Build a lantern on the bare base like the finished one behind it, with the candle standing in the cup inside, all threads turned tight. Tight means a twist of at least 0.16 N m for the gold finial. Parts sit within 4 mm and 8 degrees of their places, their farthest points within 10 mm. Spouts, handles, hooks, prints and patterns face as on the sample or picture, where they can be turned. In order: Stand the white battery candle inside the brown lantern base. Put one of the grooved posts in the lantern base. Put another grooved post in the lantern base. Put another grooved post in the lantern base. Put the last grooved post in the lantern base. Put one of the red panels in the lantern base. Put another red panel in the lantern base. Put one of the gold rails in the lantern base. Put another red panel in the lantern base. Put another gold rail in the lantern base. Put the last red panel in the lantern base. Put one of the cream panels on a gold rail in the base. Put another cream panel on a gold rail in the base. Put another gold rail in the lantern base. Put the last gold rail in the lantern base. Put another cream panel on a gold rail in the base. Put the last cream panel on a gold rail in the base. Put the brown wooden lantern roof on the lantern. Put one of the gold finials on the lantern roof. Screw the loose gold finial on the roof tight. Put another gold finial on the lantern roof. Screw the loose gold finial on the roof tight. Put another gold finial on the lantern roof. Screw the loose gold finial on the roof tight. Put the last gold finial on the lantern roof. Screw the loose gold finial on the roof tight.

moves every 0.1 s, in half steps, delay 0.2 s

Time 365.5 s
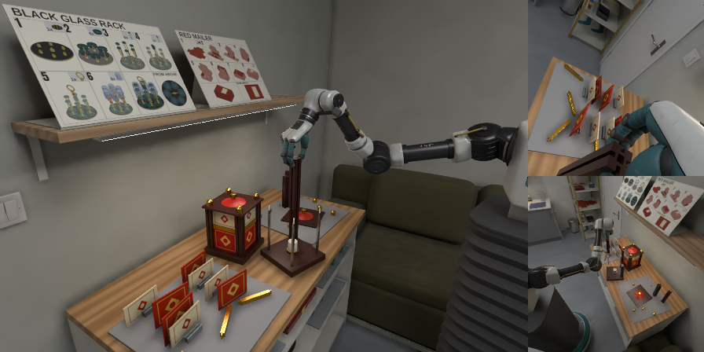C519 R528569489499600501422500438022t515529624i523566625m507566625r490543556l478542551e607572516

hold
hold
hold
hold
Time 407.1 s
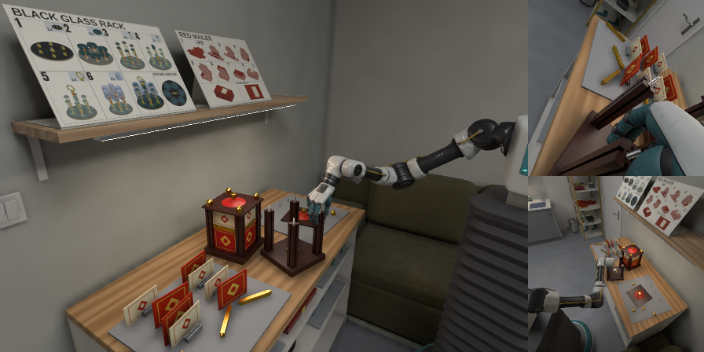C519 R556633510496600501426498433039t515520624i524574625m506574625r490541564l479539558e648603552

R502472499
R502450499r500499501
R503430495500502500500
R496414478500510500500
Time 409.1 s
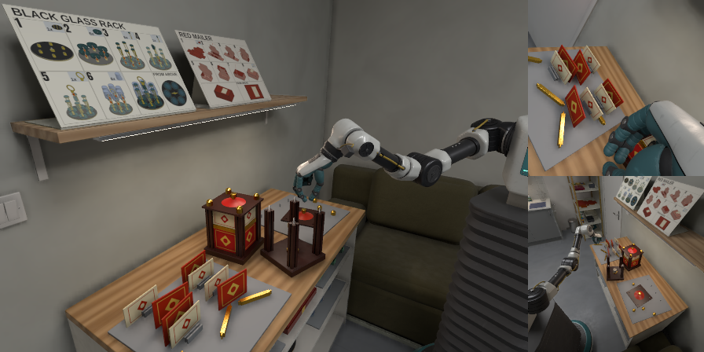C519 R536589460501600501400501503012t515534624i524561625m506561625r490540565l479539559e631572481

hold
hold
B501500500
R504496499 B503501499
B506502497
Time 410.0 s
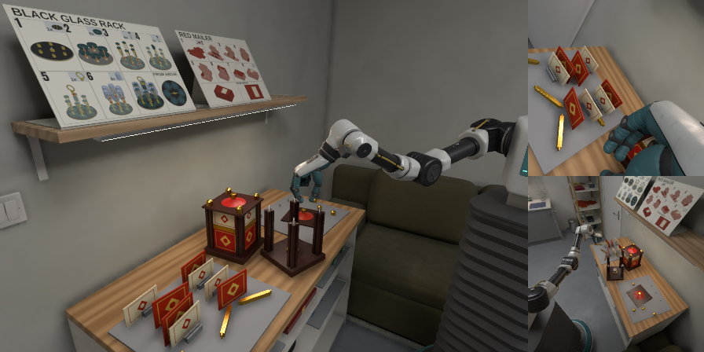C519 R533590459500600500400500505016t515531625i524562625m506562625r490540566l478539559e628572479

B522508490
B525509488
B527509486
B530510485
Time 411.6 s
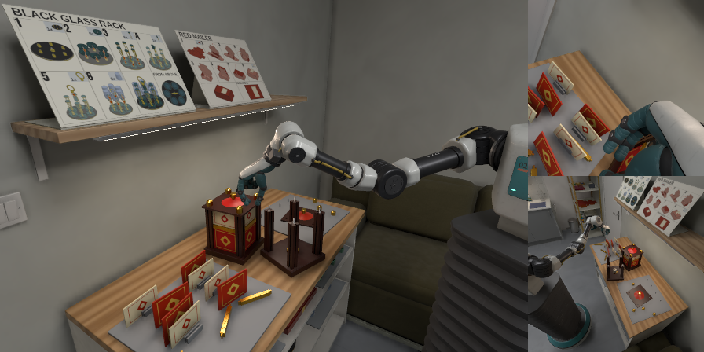C519 R489590453500600500403500525016t515531625i524562625m506562625r490540566l478539559e587572453

B549516476
B548516477
B548515477
B547515477
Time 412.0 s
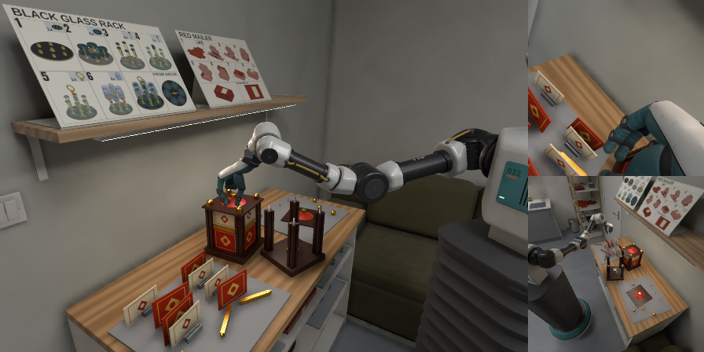C519 R474590453500600500405500532016t515531625i524562625m506562625r490540566l478539559e571572447

B546515477
B545515478
B545515478
B543514479
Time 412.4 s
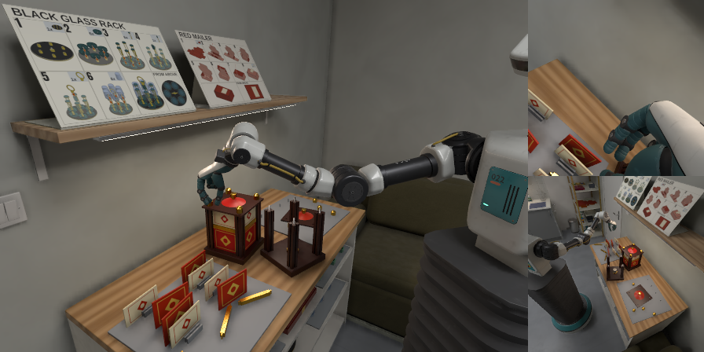C519 R460590455500600500408500538016t515531625i524562625m506562625r490540566l478539559e556572441

B542514480
B539513481
B537512482
B535512483
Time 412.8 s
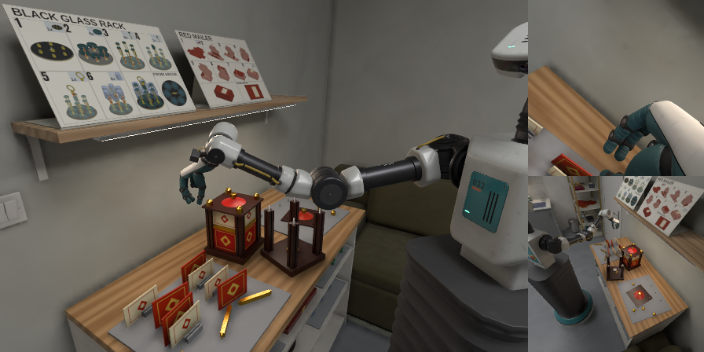C519 R446590456501600500410500544016t515531625i524562625m506562625r490540566l478539559e542572437

B533511484
B531510485
B528510486
B525509487
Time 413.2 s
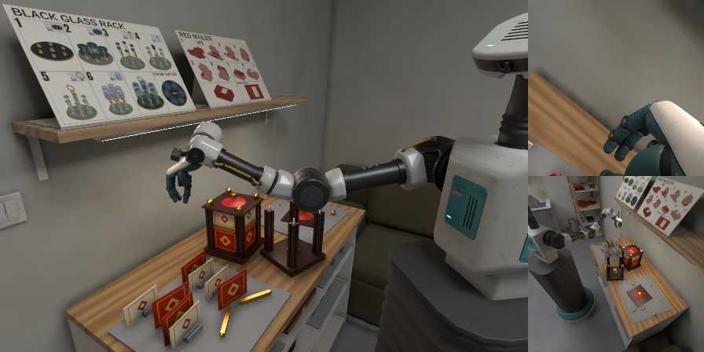C519 R436590459501600500412500548016t515531625i524562625m506562625r490540566l478539559e530572435

B523508489
B519506491
B516505492
B513505493
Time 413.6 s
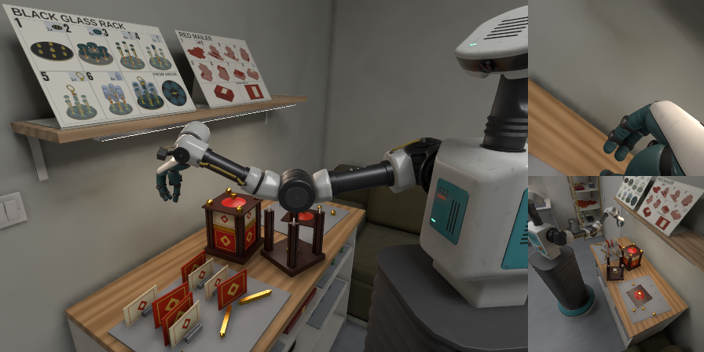C519 R429590460501600500414500551016t515531625i524562625m506562625r490540566l478539559e523572433

B510504495
B507502497
B504501498
hold
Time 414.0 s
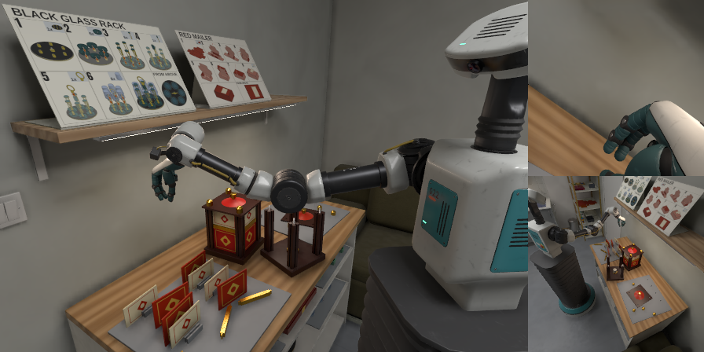C519 R426590461501600500415500553016t515531625i524562625m506562625r490540566l478539559e519572432

hold
hold
hold
hold
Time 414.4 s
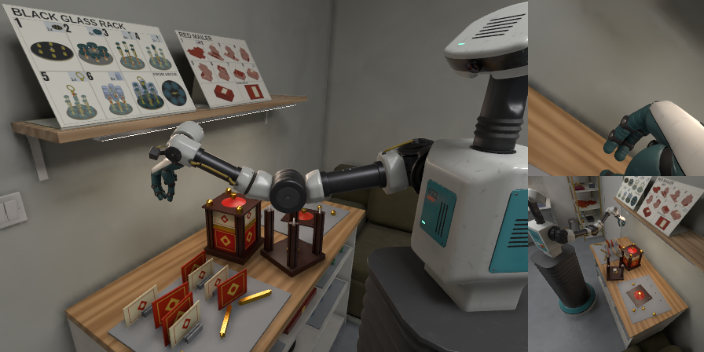C519 R426589462500600500415500553016t515531625i524562625m506562625r490540566l478539559e519572432

R504502499
R509510504
R517532508
R522552511500498500500
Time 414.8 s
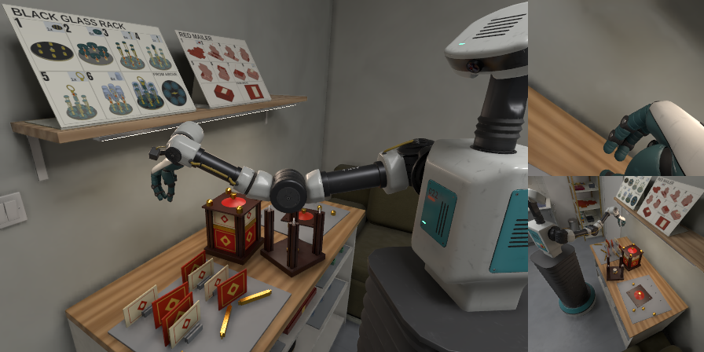C519 R426591462501600500415500553016t515531625i524562625m506562625r490540566l478539559e519573433

R524578514
R526590518500496500500
R525598516
R525600516
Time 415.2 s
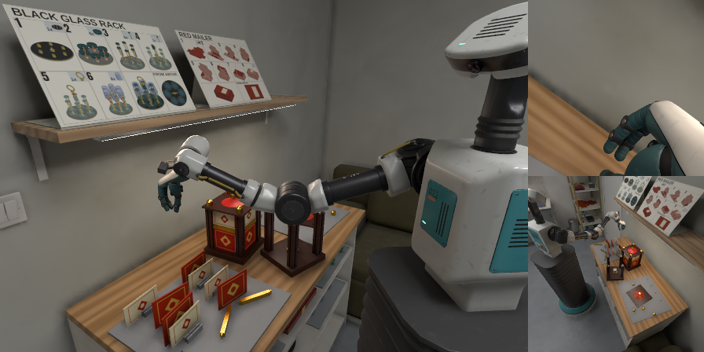C519 R430605465501600500414501552016t515531625i524562625m506562625r490540566l478539559e524586435

R527602516501498502500
R527602516501496502500
R524602514
R523598515500498500500
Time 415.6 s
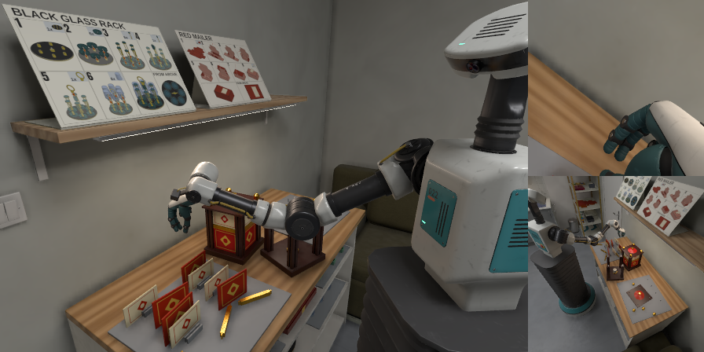C519 R435626468500600500413500550016t515531625i524562625m506562625r490540566l478539559e532599439

R520588511500498500500
R515572508
R509550504
R507530502
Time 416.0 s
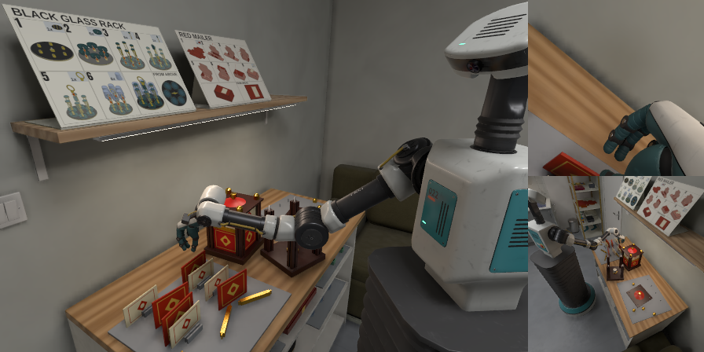C519 R438644471500600500413500549016t515531625i524562625m506562625r490540566l478539559e537605441

R504510499
hold
R503498497500498500500
hold
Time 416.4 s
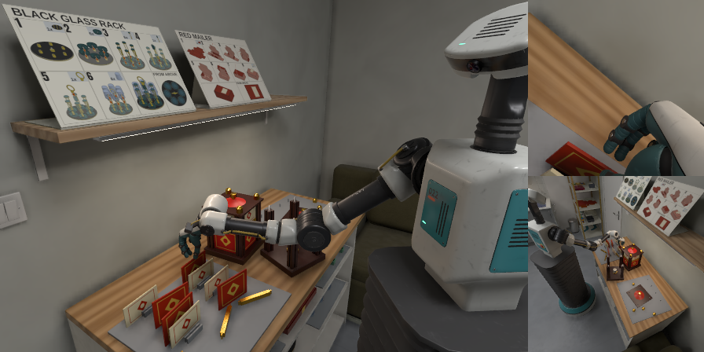C519 R439649471500600500413500549016t515531625i524562625m506562625r490540566l478539559e538606441

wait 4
R502494499
hold
hold
hold
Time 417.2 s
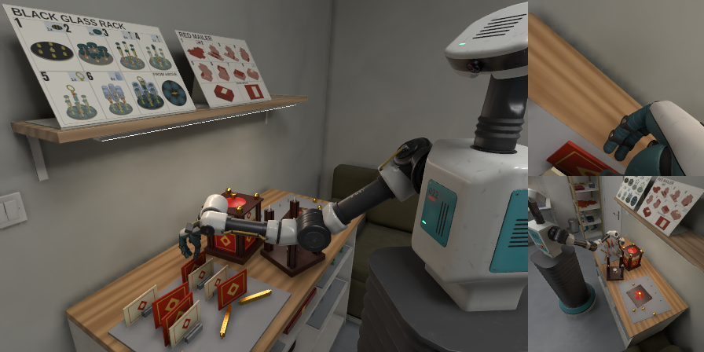C519 R439649472500600500412500548016t515531625i524562625m506562625r490540566l478539559e538606441

R504502499
R504510499
R504522499
R502530499
R504528499
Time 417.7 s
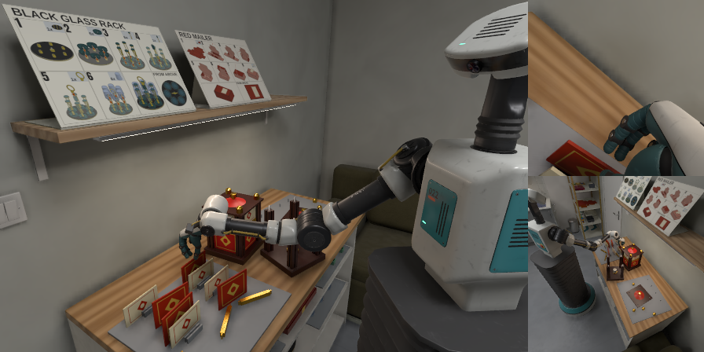C519 R439651472500600500412500548016t515531625i524562625m506562625r490540566l478539559e538606441

R502518499t500506500i500495500m500495500
R501508498
Rt500506500i500495500m500495500
Rt500505500i500495500m500495500
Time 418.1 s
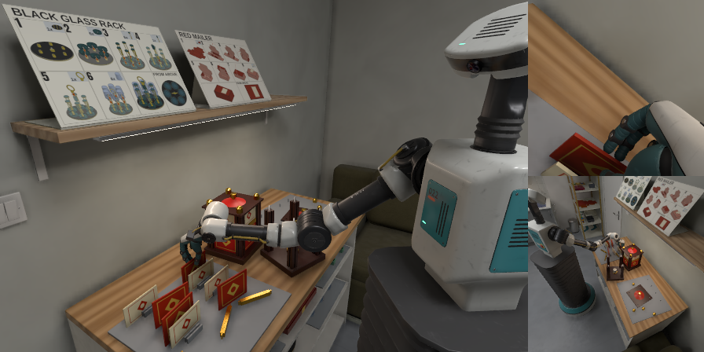C519 R439656472500600500412500548011t515534625i524560625m506560625r490540566l478539559e538606440

Rt500505500i500495500m500495500
Rt500505500i500495500m500495500
Rt501506498i499498499m500498499
Rt501513495i498496498m500496497r500500498l501500498
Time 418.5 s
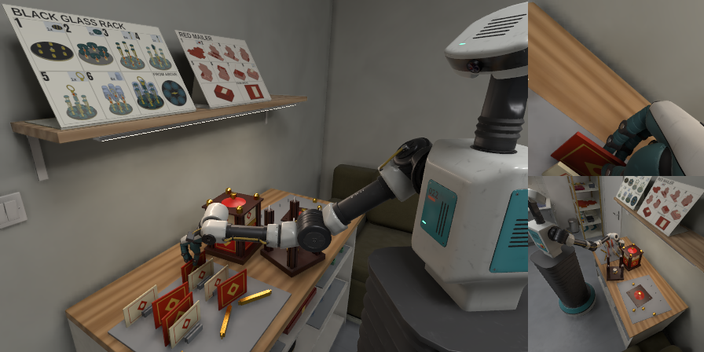C519 R439656472500600500412500548001t515538625i524555626m506555626r490540566l478539559e538606440

R504492499t502519492i498493496m499493495r500500497
R504482499i498492496r500500497l501500497
R503464503i498491496m499491495r500500497
R505446509m500491496r500500497l500500498
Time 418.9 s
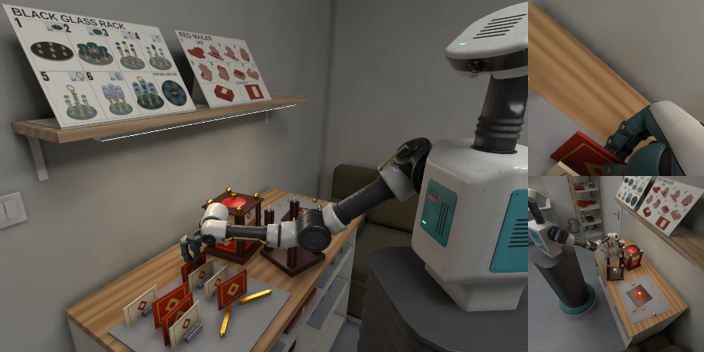C519 R439656472500600500412500548000t515541624i524555625m506555625r490540564l479540558e539607441

R507428527i498491497r500500497l500500498
R511420549
R515412564r500500497l500501498
R517406564
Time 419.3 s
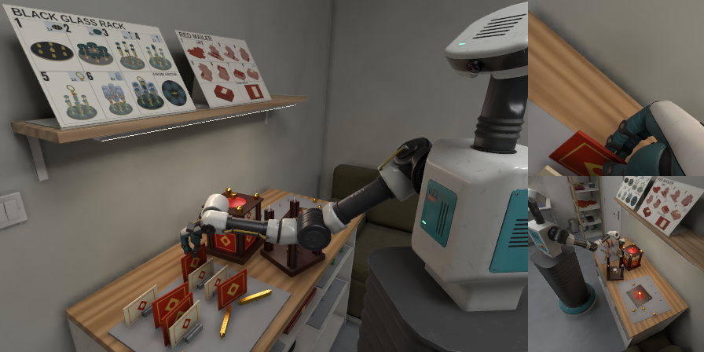C519 R440646476500600500412500548000t515541624i524555625m507555625r490540561l479540555e539605445

R518400551r500501498l500501498
R520394536
R522390513
R522388490r500501499l500501498
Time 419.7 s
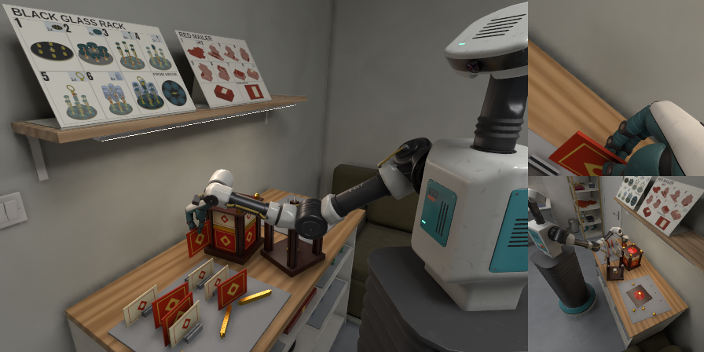C519 R443628487500600500412500548000t515541624i524554625m507555625r490540558l478541553e538601454

R522394467
R521402447
R518416435r499501499
R514436436
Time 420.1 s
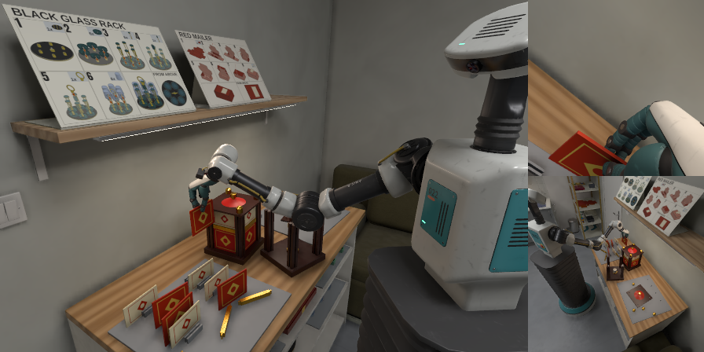C519 R447607485500600500412500548000t515541624i524554625m507555625r490541557l478542551e535597453

R510456445
R506474459
R504484476
hold
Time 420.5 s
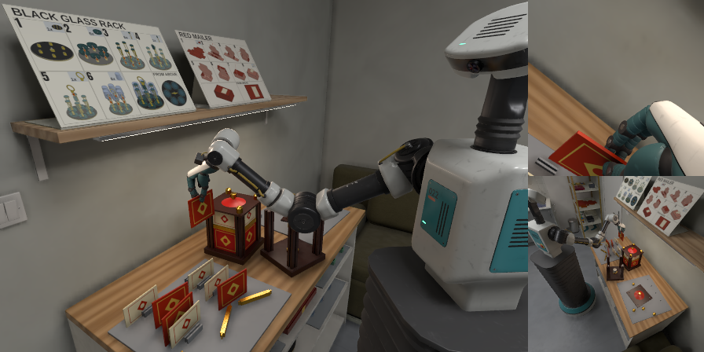C519 R449596474500600500412500548000t515541624i524554625m507555625r490542556l478542551e532596447

hold
hold
B500501499
B497506491
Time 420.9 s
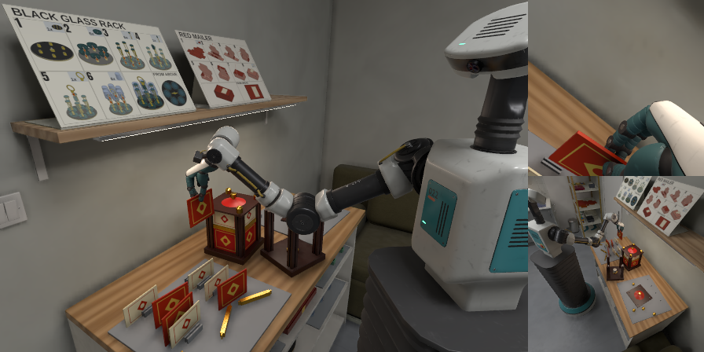C519 R449595472500600500412500548000t515541624i524554625m507555625r490542556l478542551e531596446

R503496495 B491516477
B486528461
R513488488501500502500 B482537449
B480542441
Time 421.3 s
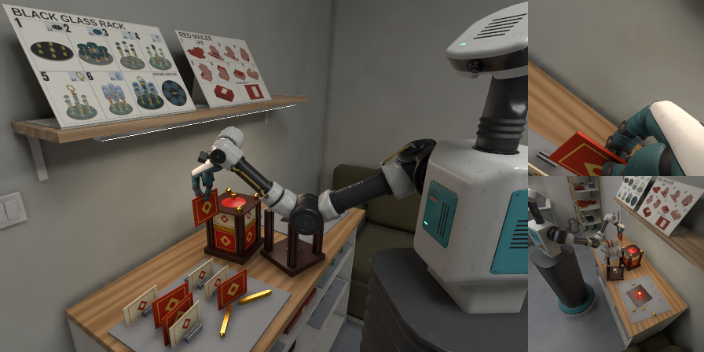C519 R458596477501600500416501553000t515541624i524554625m507555625r490542556l478542551e539596444

B480543440
B481540443
B484534451
R494504508 B488525464
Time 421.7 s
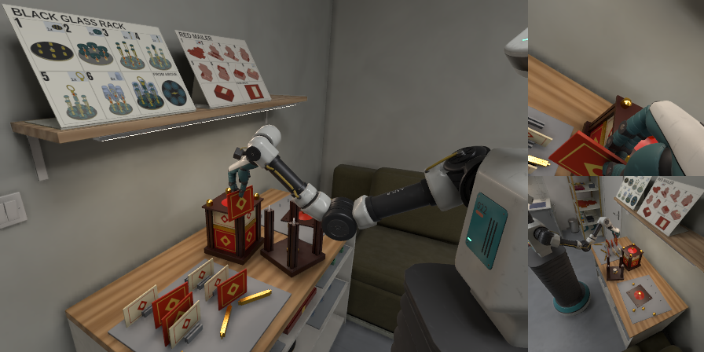C519 R487594480500600500426500567000t515541624i524554625m507555625r490542556l478542551e560596436

B493514480
Ri498492497m498490495r500501499
R499500504
hold
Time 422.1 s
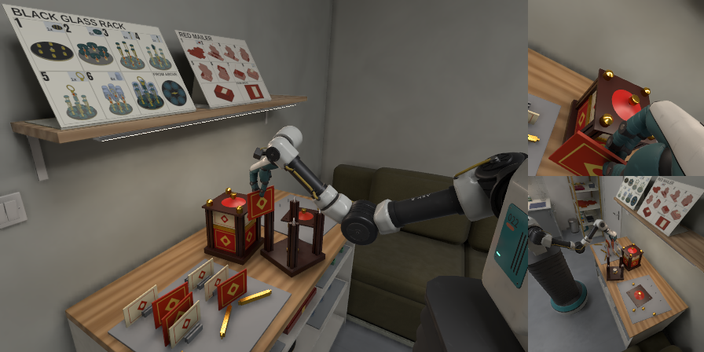C519 R498595482500600500431500573000t515541624i524554625m506554625r490542556l478542551e569596433

hold
hold
hold
hold
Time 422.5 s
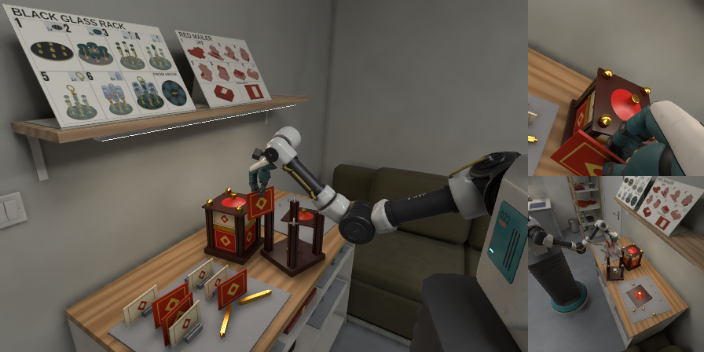C519 R498595483500600500431500573000t515540624i524555625m505554625r490543556l478542550e568596433

Rm500492496
hold
hold
hold
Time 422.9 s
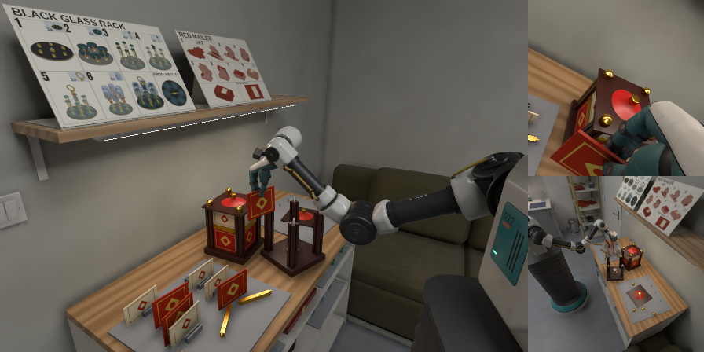C519 R498595483500600500431500573000t515540624i524555625m505554625r490543556l478542550e569596433

R504486499
R508474506
R517458524501502502500
R526448545502504501500
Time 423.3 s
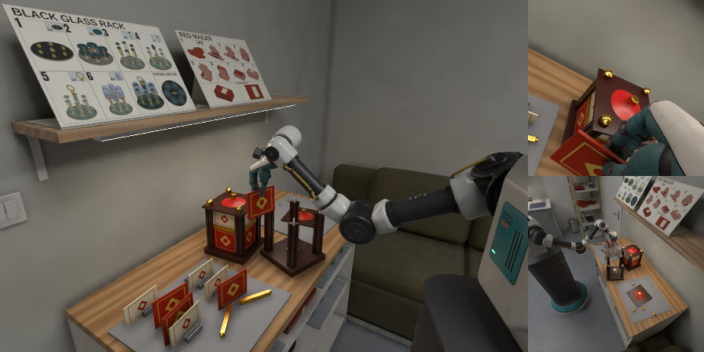C519 R498593483500600500431500572000t515540624i524555625m505554625r490543556l478542550e568595434

R535442567502504501500
R543442584502504501500
R548450593502504501500
R550462594502506501500
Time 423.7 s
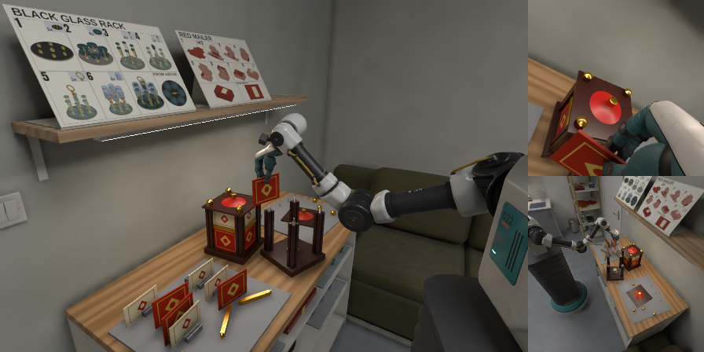C519 R504584496499600501433499574000t515540624i524555625m505554625r490543556l478542550e570588443

R551488596502506501500
R550514592503506503500
R542552578
R532578558502504501500
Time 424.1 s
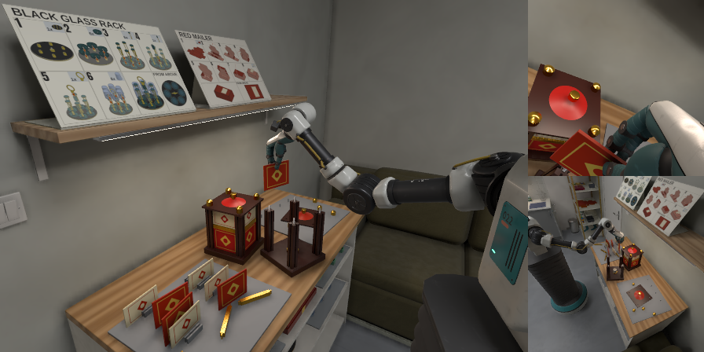C519 R514581516498600502436497577000t515540624i524555625m505554625r490543556l478542550e578582454

R519588534502504501500
R510576516502504501500
R505556503502502501500
R504534499502502501500
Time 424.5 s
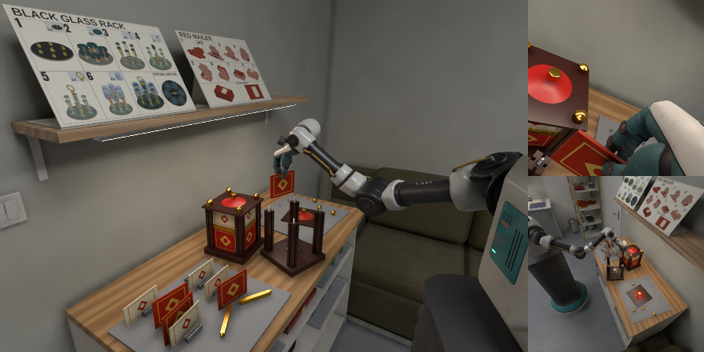C519 R518598525497600503438496578000t515540624i524555625m505554625r490543556l478542550e588589457

R503514497
Rt501516494i498491497
hold
hold
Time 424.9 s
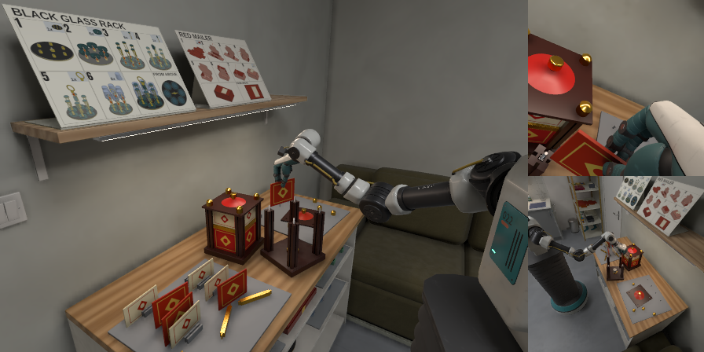C519 R519603525497600504439495579000t515540624i524554626m505554625r490543556l478542550e590591457

R501500496500494500500
R503506495502490501500
R503510497
R503510497
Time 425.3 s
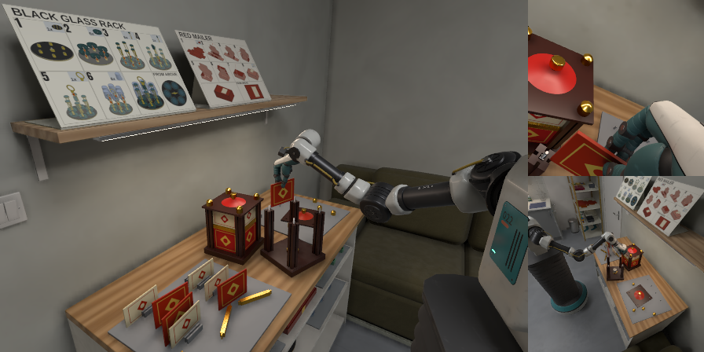C519 R519604525497600505436494577000t514540624i524554626m505554625r490543556l478542550e591592457

R501508498
R501506496
R501502496
hold
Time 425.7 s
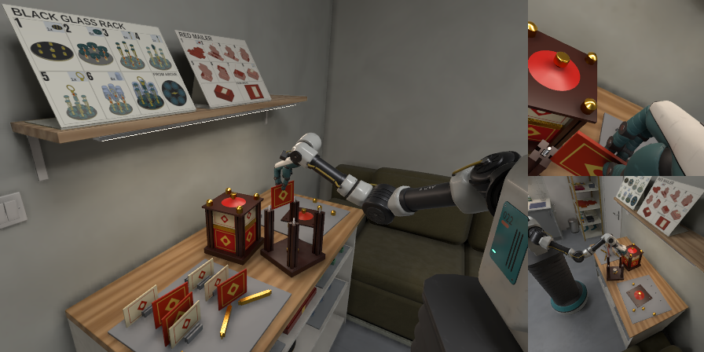C519 R519606525496600505435494576000t514540624i524554626m505554625r490543556l478542550e593593457

hold
R503506497
R501518498
R501540498
R501556498
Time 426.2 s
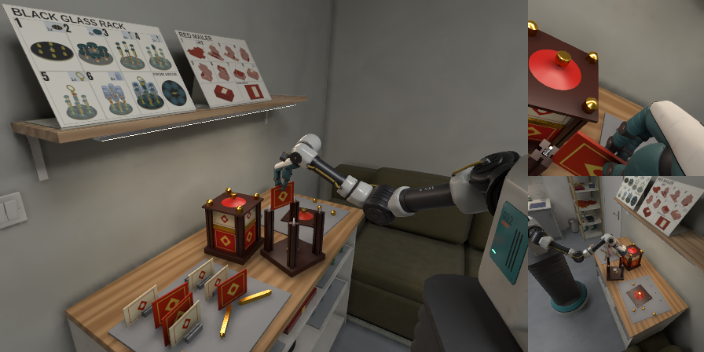C519 R519608525496600505435494576000t514540624i524554626m505554625r490543556l478542550e593594457

R503572497
R503578497
R503582497
R501582496
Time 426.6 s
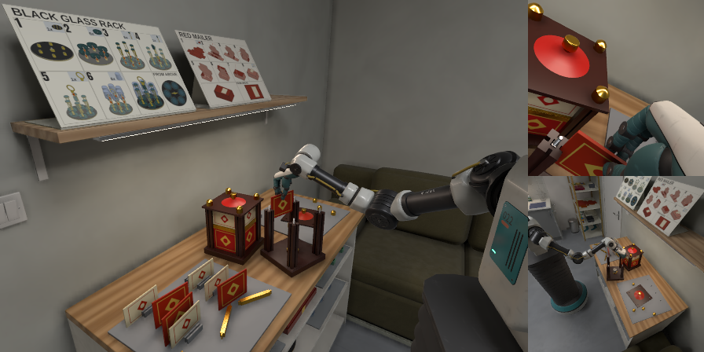C519 R519620525496600505435494576000t514540624i524554626m505554625r490543556l478542550e596599455

R501582496
R501578498
R503566497500500500500
R501552498
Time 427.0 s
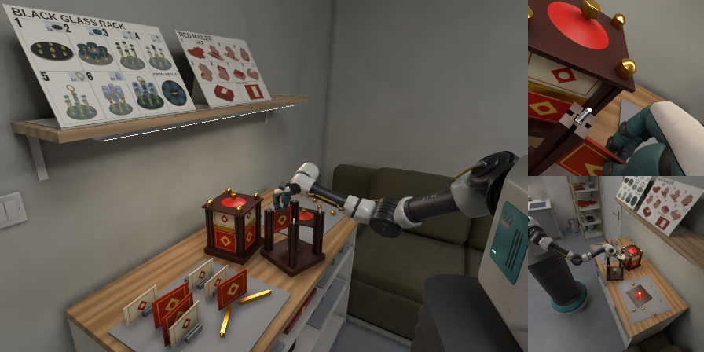C519 R519637525496600505435494576000t514540624i524554626m505554625r490543556l478542550e597603451

R501536498
R501526498
R503520495
R503516497
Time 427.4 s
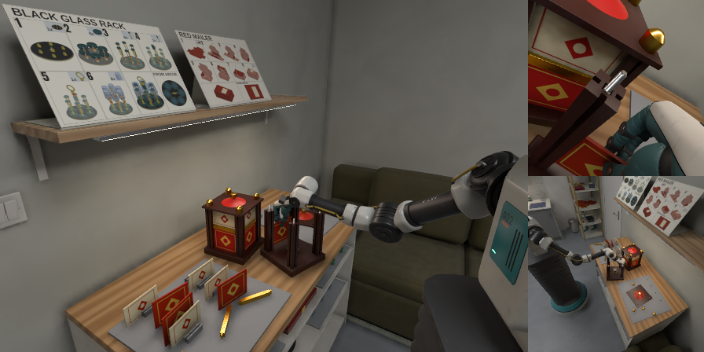C519 R519648525496600504435494576000t514540624i524554626m505554625r490543556l478542550e596605449

hold
R501500498
hold
hold
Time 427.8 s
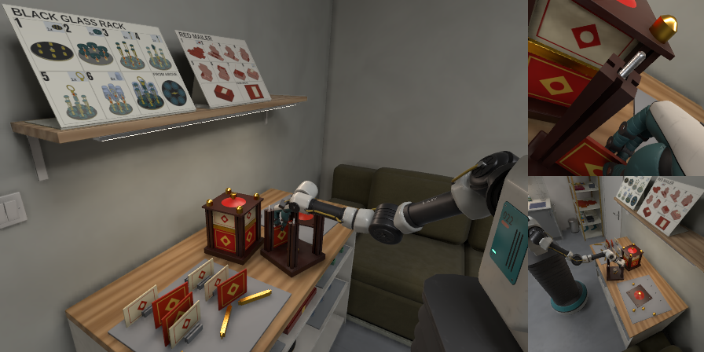C519 R519651525496600505435494576000t514540624i524554626m505554625r490543556l478542550e595605449

Rt500508497i499495498m500496498
R501496498t501500500i500499500m500499500
Rt500498500i500502500m500502500
Rt500497500i500505500m500505500
Rt500494499i500509500m500508499r500499502l500499501
Rt500494500i500506500m501505500r500498506l501498505
Rt501496500r500498506l500499504
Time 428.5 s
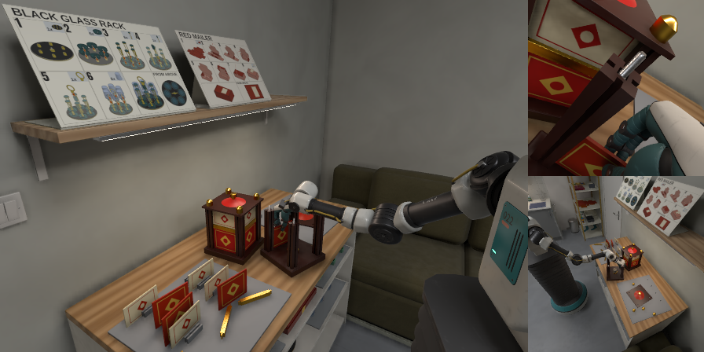C519 R519651525496600505435494576005t514537625i524557626m505557625r490543556l478542550e595605449

Ri500499499r500497504l501498504
Ri500499500r500500504l500499504
Rl501499504
R503488497r500501503
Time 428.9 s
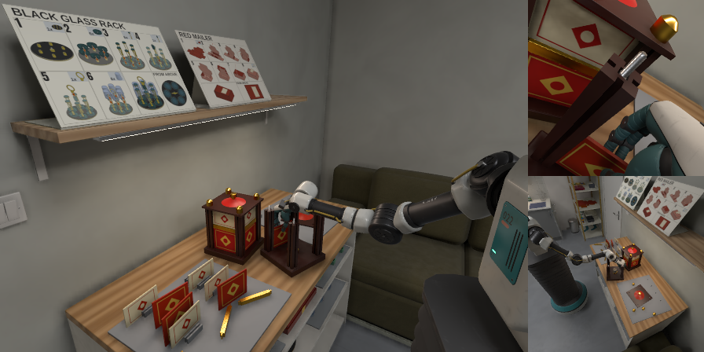C519 R519651525496600505435494576014t515532624i524561625m506561625r490539562l478539556e595605449

R503478497
R501456498l500500501
R501432498
R501406496
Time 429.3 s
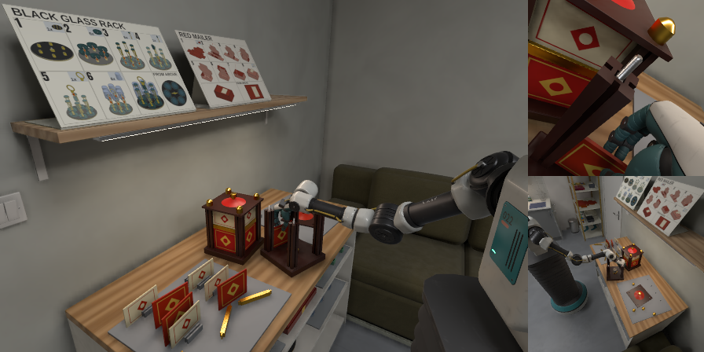C519 R519649525496600505435494576014t515532624i524561626m506561625r490540566l479539559e596605449

R501388496
R500378494
R496376486500498500500
R484398463498496499500t500499500i500501500m500501500
